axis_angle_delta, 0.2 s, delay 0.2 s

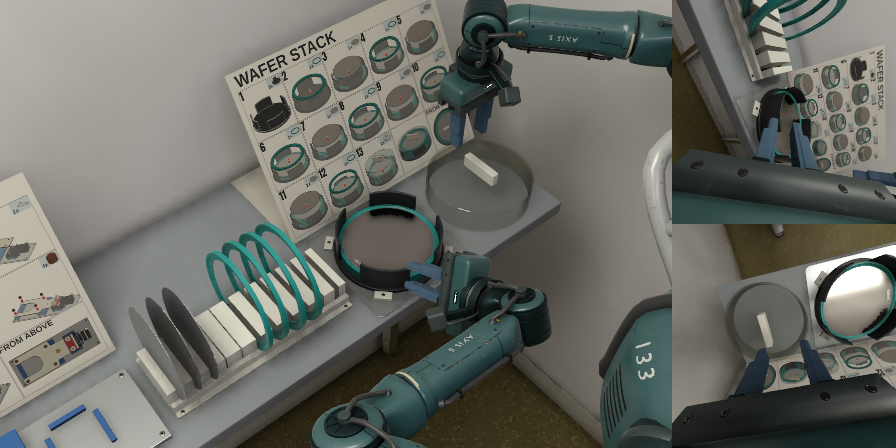R 535 -333 1041, 1 1 -100, 24 97 1, 44. L 468 -90 964, 89 -15 -43, 28 -57 78, 18. Base. Camera 83 564 1920, 42 -52 -74, -79 -61 -2

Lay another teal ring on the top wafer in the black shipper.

right position: 0.0 0.0 0.0
left position: 1.1 3.9 0.5; rotation: 0.83 -0.45 -0.33 17.4
